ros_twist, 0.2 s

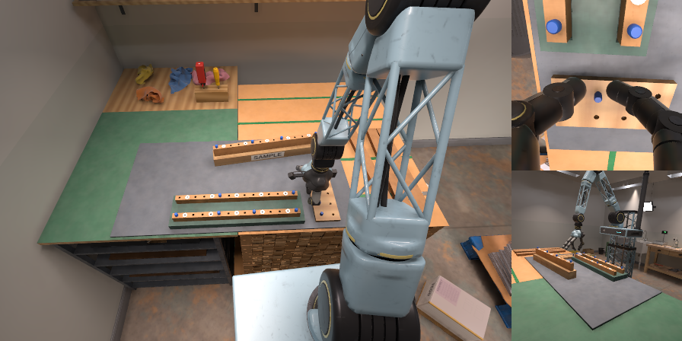R 497 -72 109, 0 0 -100, 100 -6 0, 20, tips 0 -23 176, 30 124 157, 0 20 178, -30 124 158. Camera 14 195 939, 60 -7 -80, -11 -99 0

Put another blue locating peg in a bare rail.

twist: {linear: {x: 0.008, y: -0.178, z: -0.079}, angular: {x: 0.00, y: 0.00, z: 0.00}}
gripper: {position: 0.020}
thumb: {thumb_x: 0.000, thumb_y: 0.000, thumb_z: 0.000}
index: {index_x: 0.000, index_y: 0.000, index_z: 0.000}
middle: {middle_x: 0.000, middle_y: 0.000, middle_z: 0.000}
ring: {ring_x: 0.000, ring_y: 0.000, ring_z: 0.000}
